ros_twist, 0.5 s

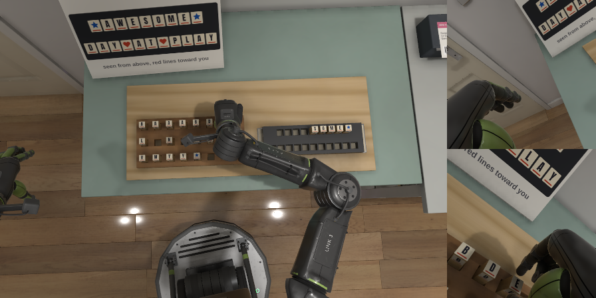R 564 -165 65, 0 0 -100, 99 -17 0, 14, tips 15 26 124, 15 67 126, 6 43 74, -10 40 66, -21 39 59. L 481 313 244, 0 0 -100, -100 0 0, 96, tips 15 12 123, 21 -106 124, 4 -106 125, -13 -107 122, -28 -104 102. Base. Camera 329 -125 1060, 15 -3 -99, -20 -98 -1

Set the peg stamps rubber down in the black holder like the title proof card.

right_twist: {linear: {x: -0.001, y: -0.001, z: -0.019}, angular: {x: 0.00, y: 0.00, z: 0.00}}
right_gripper: {position: 0.003}
right_thumb: {thumb_x: 0.000, thumb_y: 0.011, thumb_z: 0.000}
right_index: {index_x: 0.001, index_y: -0.012, index_z: -0.001}
right_middle: {middle_x: 0.000, middle_y: 0.000, middle_z: 0.000}
right_ring: {ring_x: 0.000, ring_y: 0.000, ring_z: 0.000}
right_little: {little_x: 0.000, little_y: 0.000, little_z: 0.000}
left_twist: {linear: {x: 0.000, y: 0.000, z: 0.000}, angular: {x: 0.00, y: 0.00, z: 0.00}}
left_gripper: {position: 0.096}
left_thumb: {thumb_x: 0.000, thumb_y: 0.000, thumb_z: 0.000}
left_index: {index_x: 0.000, index_y: 0.000, index_z: 0.000}
left_middle: {middle_x: 0.000, middle_y: 0.000, middle_z: 0.000}
left_ring: {ring_x: 0.000, ring_y: 0.000, ring_z: 0.000}
left_little: {little_x: 0.000, little_y: 0.000, little_z: 0.000}
cmd_vel: {linear: {x: 0.000, y: 0.000}, angular: {z: 0.000}}
